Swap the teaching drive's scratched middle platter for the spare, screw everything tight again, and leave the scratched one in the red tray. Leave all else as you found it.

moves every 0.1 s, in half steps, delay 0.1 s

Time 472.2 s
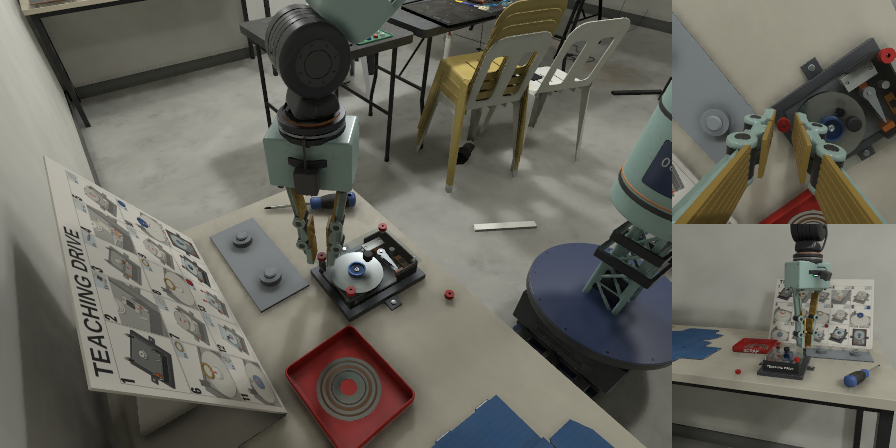C543 R492625372500600500600500499023e581470403

R500500500500418500500
R500500500500418500500
R500500500500416500500
R500500500500416500500
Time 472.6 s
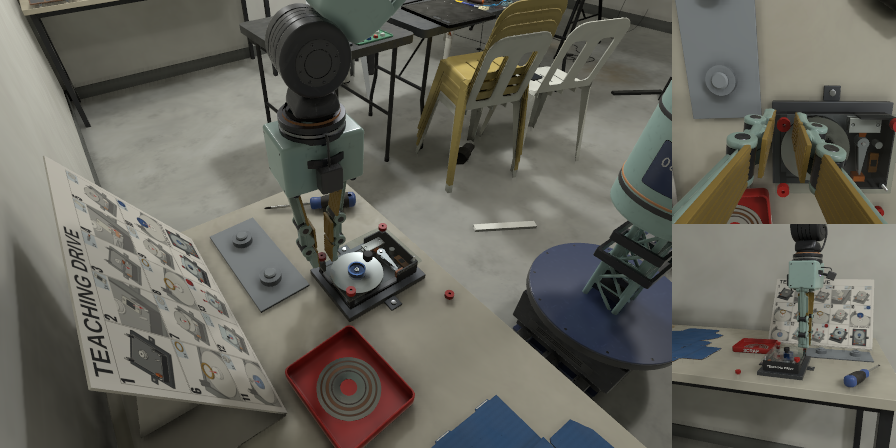C543 R492625372500600500577500563023e581470403

R500500500500418500500
R500500500500418500500
R500500500500418500500
R500500500500416500500
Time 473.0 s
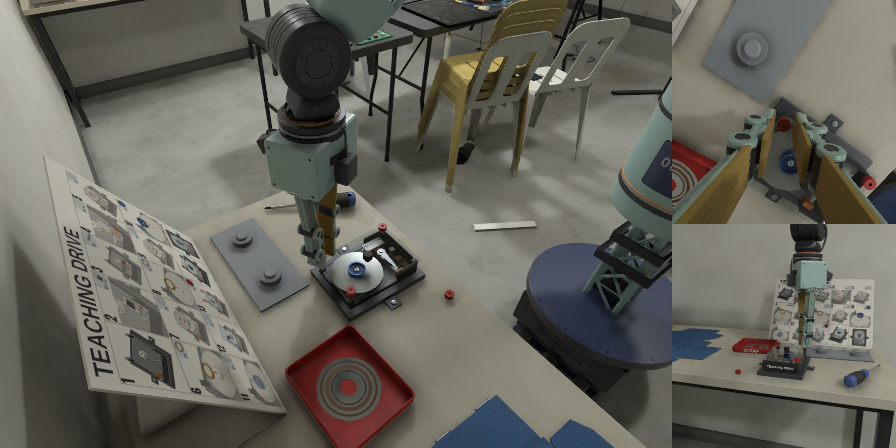C543 R492625372500600500534500594023e581470403

R500500500500416500500
R500500500500430500485
R500500500500462500500
hold
